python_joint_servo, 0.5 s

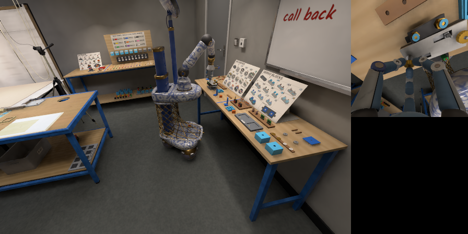R joints -5 37 59 114 -37 53 -153, 310 323 824, -4 0 -100, -55 -83 2, 16, tips 0 -17 146, 14 8 146, -13 7 145. Torso joints 430. Base. Camera 325 -1431 1392, -23 82 -53, 97 21 -9
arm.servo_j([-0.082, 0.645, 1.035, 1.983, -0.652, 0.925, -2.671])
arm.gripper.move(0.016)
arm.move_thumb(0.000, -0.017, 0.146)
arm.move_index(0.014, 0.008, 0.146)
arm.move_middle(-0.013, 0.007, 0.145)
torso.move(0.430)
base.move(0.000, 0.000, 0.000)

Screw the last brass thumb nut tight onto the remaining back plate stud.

arm.servo_j([-0.087, 0.652, 1.027, 1.986, -0.660, 0.916, -2.666])
arm.gripper.move(0.001)
arm.move_thumb(0.000, -0.015, 0.144)
arm.move_index(0.010, 0.004, 0.144)
arm.move_middle(-0.009, 0.006, 0.143)
